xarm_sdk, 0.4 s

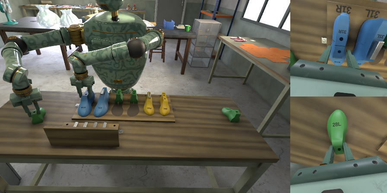R 525 -362 58, 0 0 -100, -54 84 0, 28. L 388 -149 76, 0 0 -100, 11 99 0, 46. Base. Camera 1116 157 590, -82 3 -57, 1 100 5
right.set_servo_cartesian([525.3, -362.3, 58.4, -180.0, 0.0, -147.5])
right.set_gripper_position(218)
left.set_servo_cartesian([387.6, -149.3, 75.8, -180.0, -0.1, 173.7])
left.set_gripper_position(352)
base.move(0.0, 0.0, 0.0)

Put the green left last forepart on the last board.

right.set_servo_cartesian([524.4, -357.8, 83.7, -180.1, -0.2, -146.0])
right.set_gripper_position(140)
left.set_servo_cartesian([389.1, -138.0, 112.0, -180.0, -0.1, 173.8])
base.move(0.0, 0.1, 0.0)
